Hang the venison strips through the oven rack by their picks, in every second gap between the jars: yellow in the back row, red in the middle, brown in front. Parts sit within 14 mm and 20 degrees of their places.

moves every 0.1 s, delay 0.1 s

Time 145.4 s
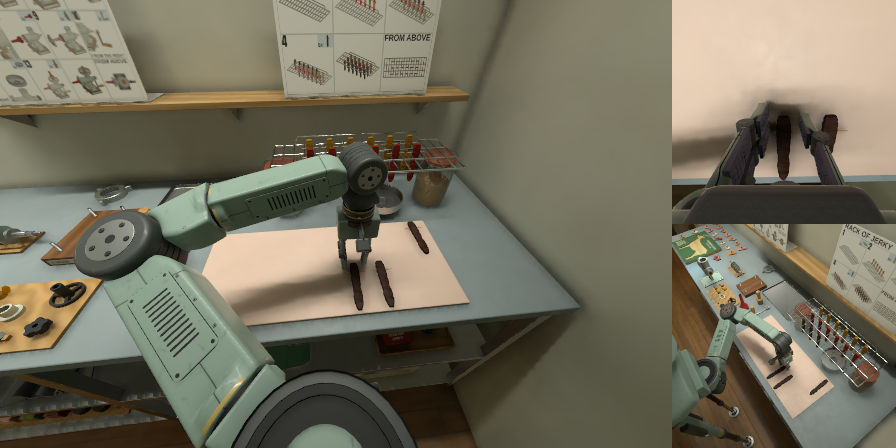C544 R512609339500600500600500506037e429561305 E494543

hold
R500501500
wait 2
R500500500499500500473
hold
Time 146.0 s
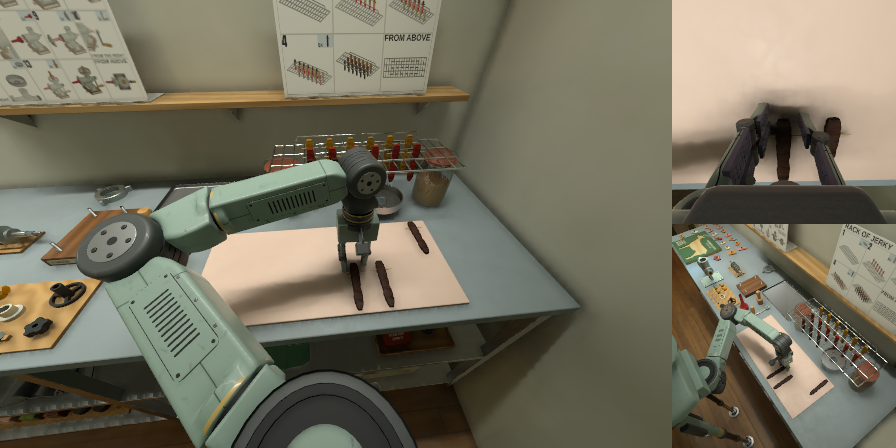C544 R512610339500600500600500506037e429562305 E494543

hold
hold
hold
hold
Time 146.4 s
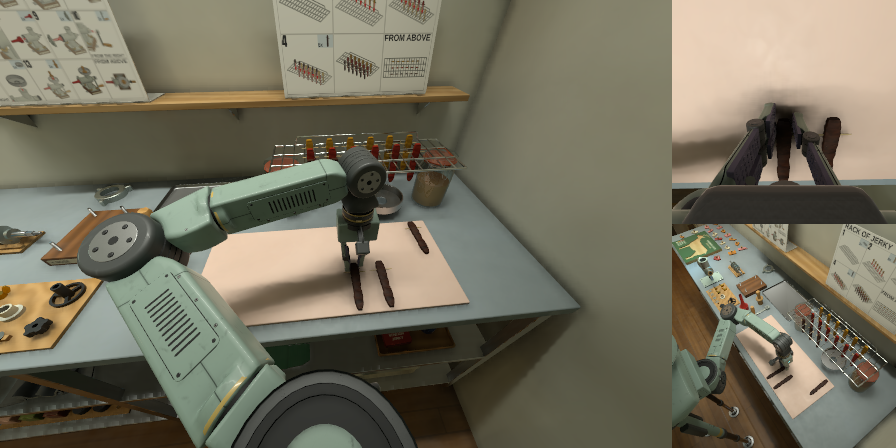C544 R512610339500600499600500506021e429562305 E494543

hold
hold
R501493500502500501500
R502480501504500501500
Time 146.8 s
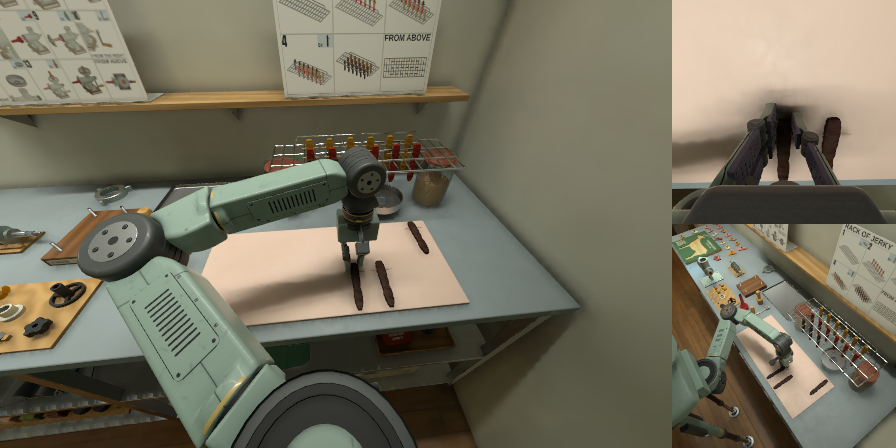C544 R512610339500600500600500507019e429562305 E494543

R504464505507500501500
R508451511510499501500
R512445517513499501500
R516444522515499502500
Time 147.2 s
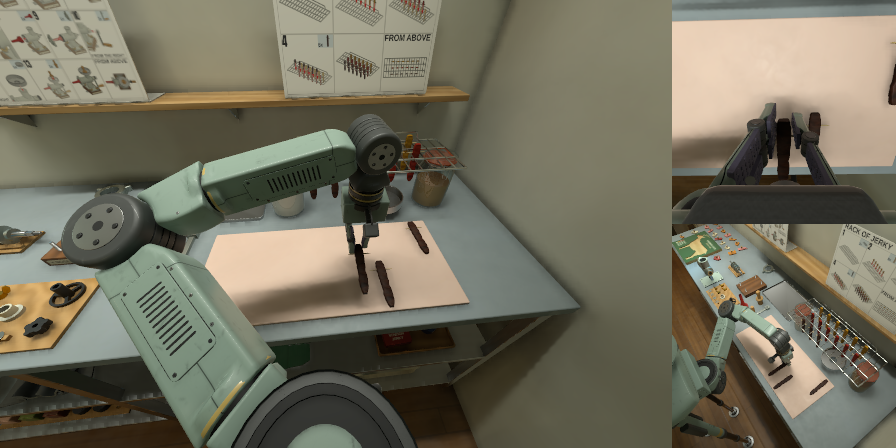C544 R514593342499599512600500507019e431553305 E494543

R518445526516499502500
R519447529516499501500
R518448532517499501500
R518449535517499502500
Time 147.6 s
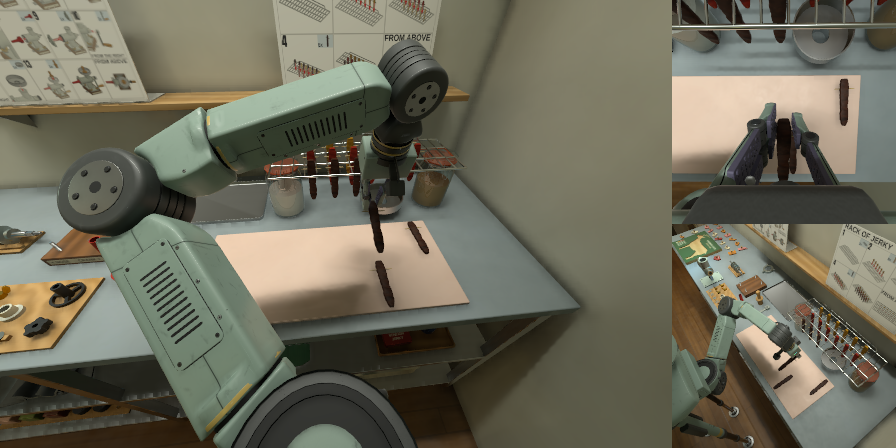C544 R522569354496594535600501509019e440539307 E494543

R517452538517500502500e525484510
R515455542516500501500e524493514
R512462545515499501500e522495513
R509468546514499501500e521502517
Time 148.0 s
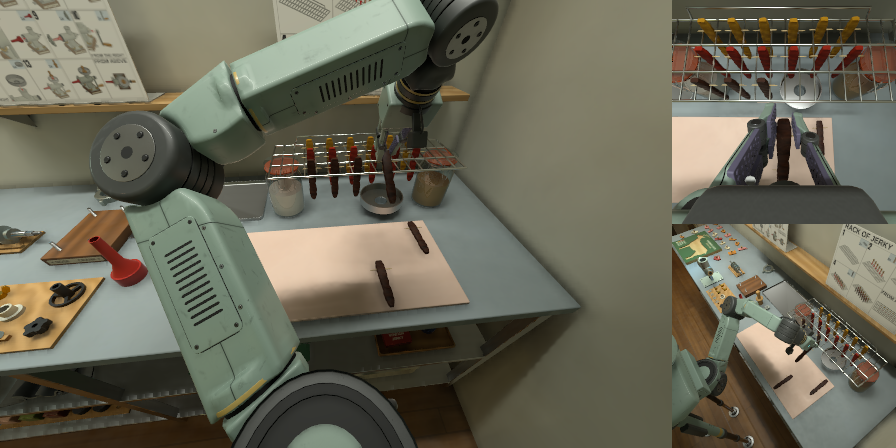C544 R529549371494583555599501510019e451531311 E494543

R507477542511500501500e517506515
R503488532507500500500e511503509
R501493520505500500500
R500497508
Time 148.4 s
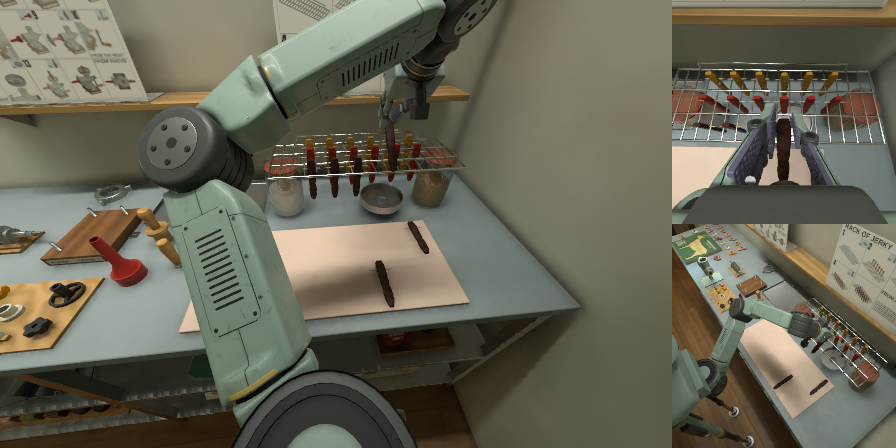C544 R532540386493576565599500511019e459532316 E494543

hold
R500501501
hold
hold
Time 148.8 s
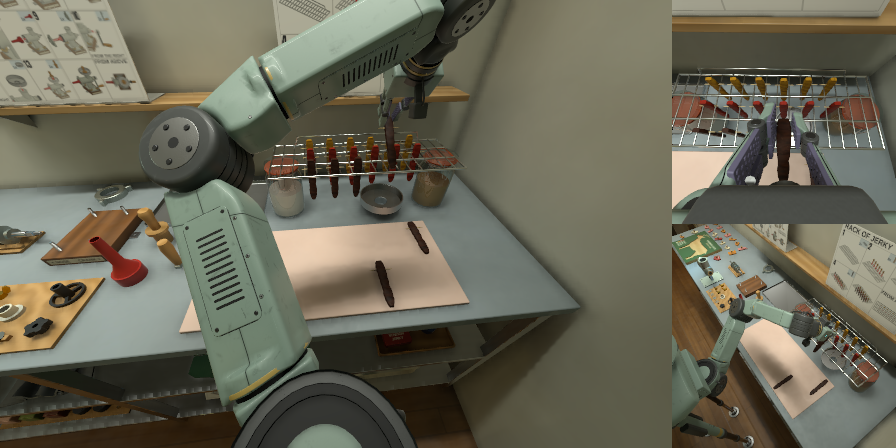C544 R532540388493575566599500511019e460532317 E494543

hold
R499499506506500501500e498508504
R498499513512500501500e495516507
R498500517516500502500e492515504
R498500519519500502500e489511500
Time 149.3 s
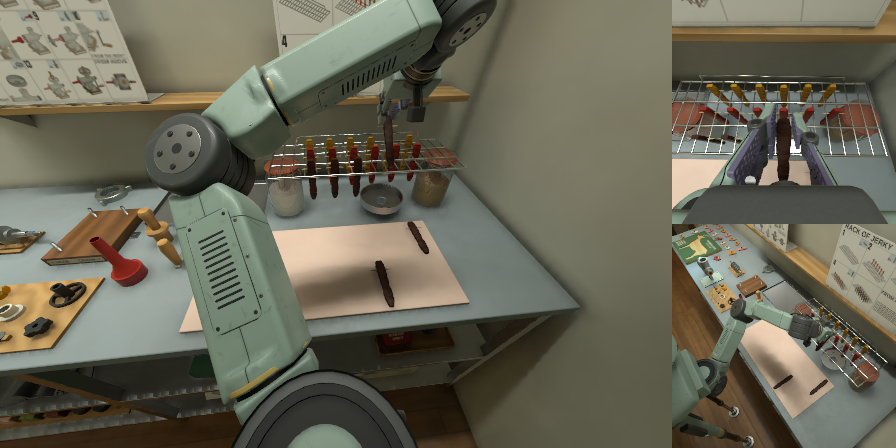C544 R531539390492569572599500511019e459535318 E494543

R498504517520500502500e489520505
R498511512519500502500e488525506
R499523500516500501500e486522502
R501532488514500501500e485519499
